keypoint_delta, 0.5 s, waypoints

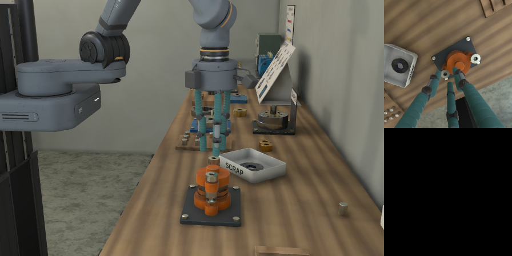R 51 312 927, 1 100 0, 14 -1 -99, 36. Base. Camera 1295, 0 28 96, 100 0 0

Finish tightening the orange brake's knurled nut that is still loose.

R494487432455499467541499531 B500500500
